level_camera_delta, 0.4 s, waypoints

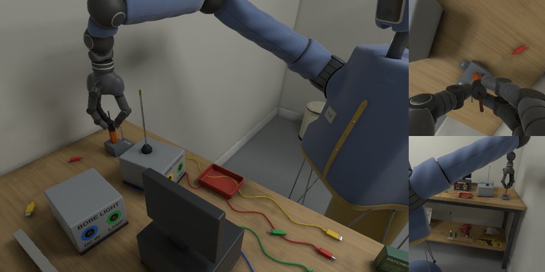R -296 427 720, -5 100 2, -99 -5 11, 11, tips 0 -17 176, 15 16 178, -15 16 178. Base. Camera 552, 2 55 84, 100 -3 0

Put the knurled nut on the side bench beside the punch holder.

R500500503499418500489t500510496i500493498m500490497 B500500500
